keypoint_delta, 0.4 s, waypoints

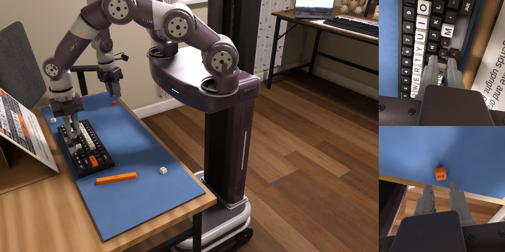R -320 587 1171, 6 100 8, -85 1 52, 25. L -392 570 860, 4 99 -9, -85 -1 -52, 14. Base. Camera 1399, 0 54 84, 100 1 0

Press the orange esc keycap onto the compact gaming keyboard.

R501501498499500500500500501 L500500499504500503496499498 B501499500
